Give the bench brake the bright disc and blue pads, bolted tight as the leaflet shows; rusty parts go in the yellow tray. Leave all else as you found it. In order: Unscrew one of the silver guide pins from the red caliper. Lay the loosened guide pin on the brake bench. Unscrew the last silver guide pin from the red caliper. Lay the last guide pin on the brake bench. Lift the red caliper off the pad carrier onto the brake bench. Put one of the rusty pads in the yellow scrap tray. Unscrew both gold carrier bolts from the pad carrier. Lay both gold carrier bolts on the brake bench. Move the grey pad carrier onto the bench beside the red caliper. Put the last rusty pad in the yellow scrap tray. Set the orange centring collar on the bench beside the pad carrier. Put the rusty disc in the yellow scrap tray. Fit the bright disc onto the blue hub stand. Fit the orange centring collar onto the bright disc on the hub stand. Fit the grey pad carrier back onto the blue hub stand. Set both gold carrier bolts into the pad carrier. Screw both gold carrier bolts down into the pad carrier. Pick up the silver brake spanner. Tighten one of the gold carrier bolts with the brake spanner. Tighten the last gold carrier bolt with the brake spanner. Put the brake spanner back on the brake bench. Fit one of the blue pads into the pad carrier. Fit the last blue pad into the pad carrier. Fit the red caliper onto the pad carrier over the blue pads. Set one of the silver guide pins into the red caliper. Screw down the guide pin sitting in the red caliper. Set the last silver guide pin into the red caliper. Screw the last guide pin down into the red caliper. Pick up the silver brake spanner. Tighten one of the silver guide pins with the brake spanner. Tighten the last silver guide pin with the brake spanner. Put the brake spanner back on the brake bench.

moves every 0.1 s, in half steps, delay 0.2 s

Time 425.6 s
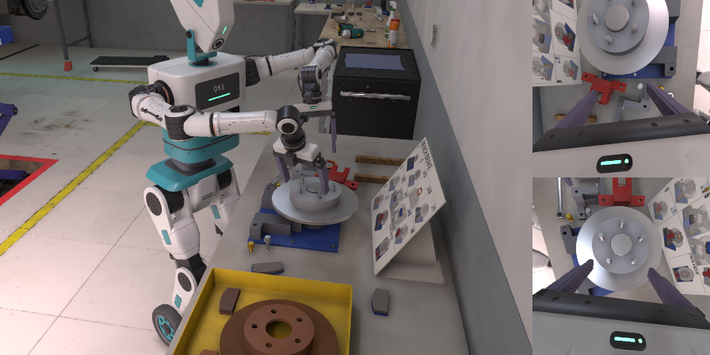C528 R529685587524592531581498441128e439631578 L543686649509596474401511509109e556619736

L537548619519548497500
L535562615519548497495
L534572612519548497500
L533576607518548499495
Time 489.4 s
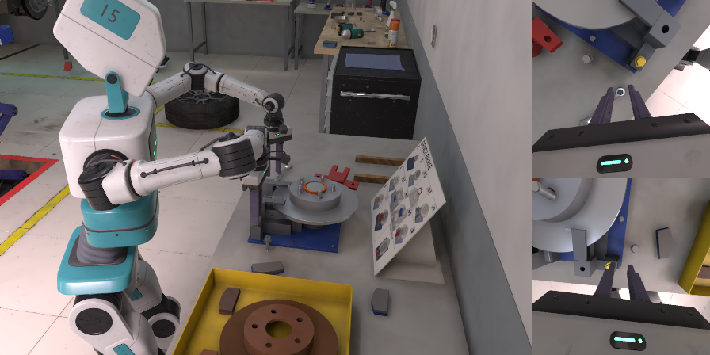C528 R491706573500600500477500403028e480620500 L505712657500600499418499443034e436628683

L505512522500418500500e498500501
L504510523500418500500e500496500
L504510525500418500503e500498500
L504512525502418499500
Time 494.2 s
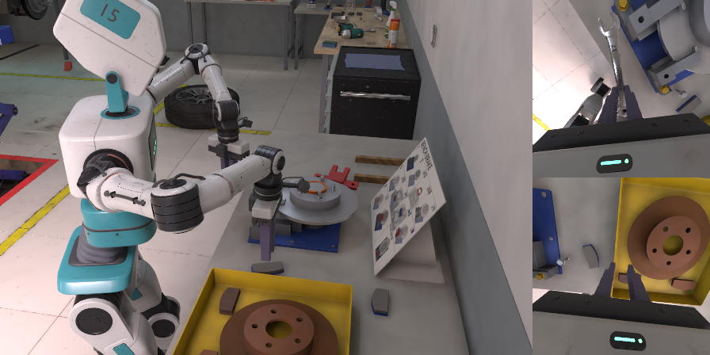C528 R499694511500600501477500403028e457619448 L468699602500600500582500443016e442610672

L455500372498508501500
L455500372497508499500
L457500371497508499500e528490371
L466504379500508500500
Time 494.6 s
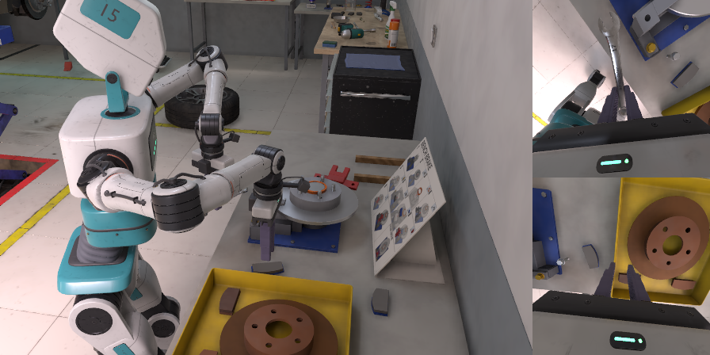C528 R499694511500600500477500403028e457619448 L458699574500600500578501438016e455606648

L482514396500508500500
L521534434497508499500
L556550474497506499500
L560546497498504501500
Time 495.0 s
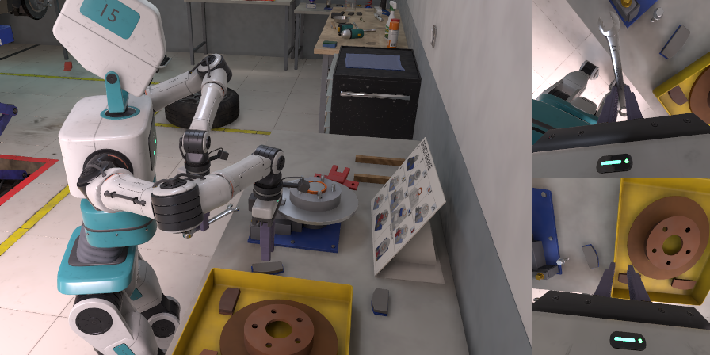C528 R499694511500600500477500403028e457619449 L452700552500600501575501434016e460606621

L545532503
L524514503499502498500
L508504502
hold
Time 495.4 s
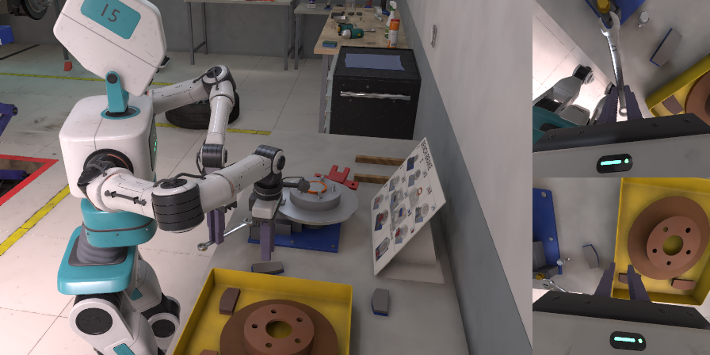C528 R499694511500600500477500403028e457619449 L463710549499600500572501431016e463614619

hold
L506506506502498499500
L509514513
L512512518501498497500
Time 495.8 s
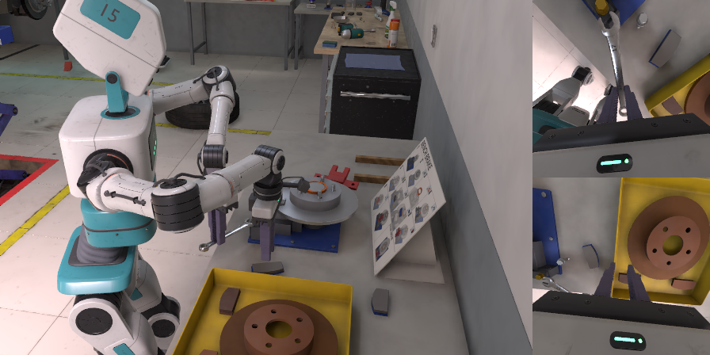C528 R499694511500600500477500403028e457619448 L464710549499600499572500431016e463614619

L512504523
L513498525502500499500
L508498527501504502500
L487500534500522500500
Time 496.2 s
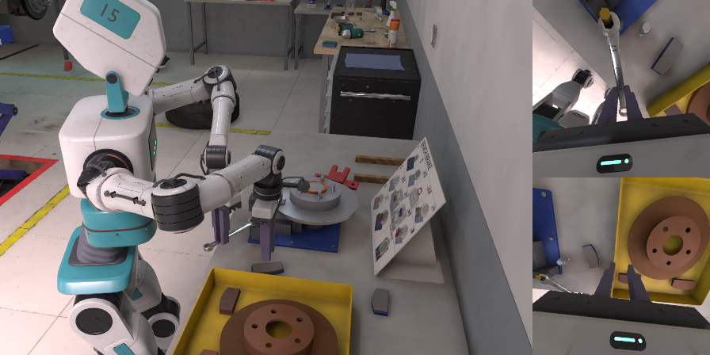C528 R499694511500600500477500403028e457619448 L466712553501600500573499431016e463615622

L466500546502544499500
L463500557502554499500
L466500564503556501500
L472500570503556501500
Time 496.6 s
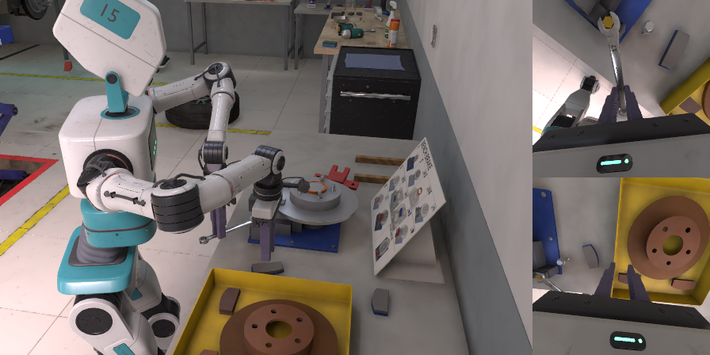C528 R499694511500600500477500403028e457619448 L464712559501600499560499420016e463614629

L479500575504558500500
L488500577504558500500
L496500580504556500500
L506500581506556499500e473496567
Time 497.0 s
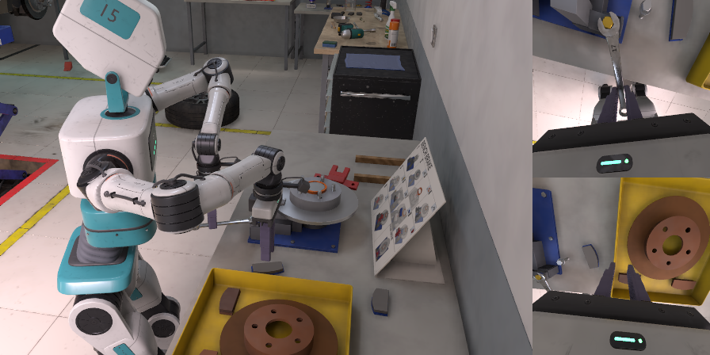C528 R499694510500600501477500403028e457619448 L457712572500600498521498402016e460614642

L514502584505558497500e467496566
L523502583507558496500
R501500502 L532500580507558496500
L542500577507558496500
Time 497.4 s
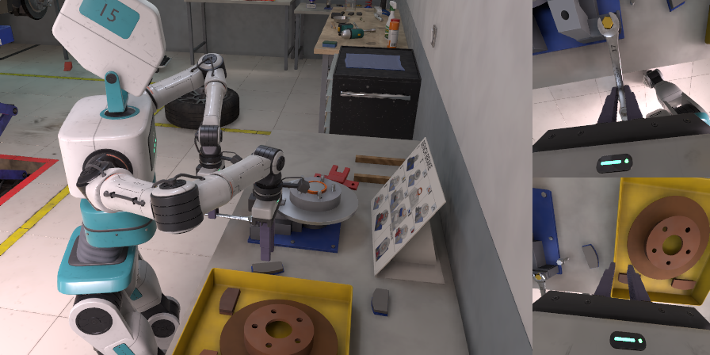C528 R499694510500600501477501403028e457619448 L457712586500600497478497402016e454615658

L550500575507558496500
L560502572508558493500
L569502567507560492500
L578500560507560492500
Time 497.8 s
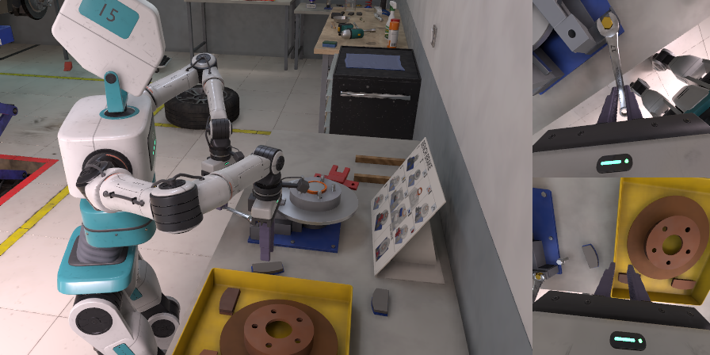C528 R499693510500600501477501403028e457619448 L463712600497600496436495423016e447618670

L582500553507556492500e496500505
L567500539506536490500
L548500526508516489500
hold
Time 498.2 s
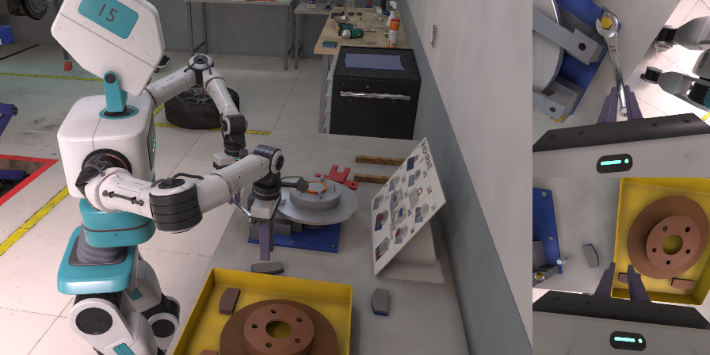C528 R498693510500600501477500403028e457619448 L471712608495600496414494450017e444620674

hold
L528498514505502488500
L516498509505496488500
L506498503506492490500
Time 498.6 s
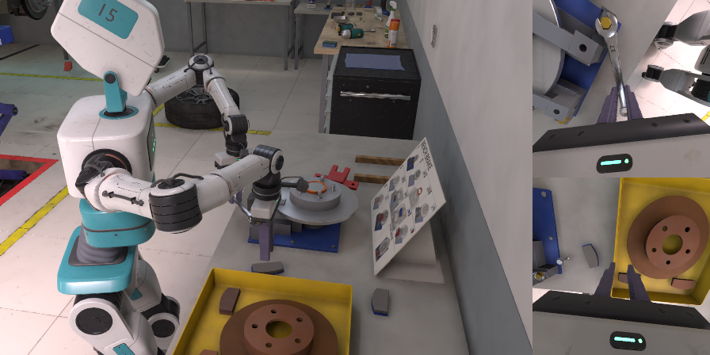C528 R498693510500600501477500403028e457619448 L473712609495600497411495454017e444620674

L496498500505490493500
L489498506
L484498513502496499500
hold
